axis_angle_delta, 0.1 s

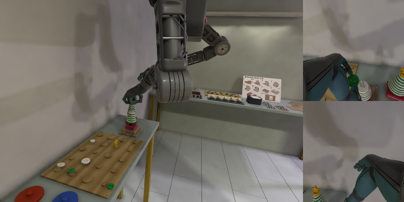R 259 -304 266, 31 52 -79, 95 -20 24, 96, tips 15 -12 123, 21 106 124, 4 106 125, -13 107 122. L 236 -12 181, 13 -31 -94, -82 -57 7, 18, tips 17 -24 107, 17 -69 108, 6 -45 63, -10 -43 56. Base. Camera -83 799 479, 24 -92 -30, -96 -27 7

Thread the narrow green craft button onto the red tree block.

right position: 0.0 0.0 0.0
left position: 0.3 -0.4 -0.2; rotation: -0.81 0.39 -0.45 1.1; gripper: 0.3; thumb: 0.0 -0.4 -0.2; index: 0.1 0.4 -0.2; middle: 0.0 0.0 0.0; ring: 0.0 0.1 0.1
base: 0.0 0.0 0.0
